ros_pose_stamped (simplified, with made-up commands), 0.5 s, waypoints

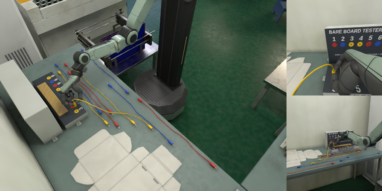R 845 163 852, 15 59 -79, 97 -23 1, 0, tips 21 42 128, 24 69 132, 8 54 76, -14 52 67. Base. Camera 999 916 1761, -41 -48 -78, -76 66 0
pose: {position: {x: 0.8449, y: 0.1633, z: 0.8521}, orientation: {x: -0.743, y: -0.586, z: -0.255, w: 0.197}}
gripper: {position: 0.0000}
thumb: {thumb_x: 0.0211, thumb_y: 0.0425, thumb_z: 0.1282}
index: {index_x: 0.0244, index_y: 0.0689, index_z: 0.1315}
middle: {middle_x: 0.0079, middle_y: 0.0540, middle_z: 0.0758}
ring: {ring_x: -0.0135, ring_y: 0.0520, ring_z: 0.0669}
base: {forward: 0.0000, left: 0.0000, turn_left: 0.000}

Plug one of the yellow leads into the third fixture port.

pose: {position: {x: 0.8514, y: 0.1626, z: 0.8340}, orientation: {x: -0.742, y: -0.581, z: -0.266, w: 0.201}}
gripper: {position: 0.0004}
thumb: {thumb_x: 0.0270, thumb_y: 0.0635, thumb_z: 0.1162}
index: {index_x: 0.0294, index_y: 0.0479, index_z: 0.1155}
middle: {middle_x: 0.0079, middle_y: 0.0551, middle_z: 0.0728}
ring: {ring_x: -0.0135, ring_y: 0.0530, ring_z: 0.0649}
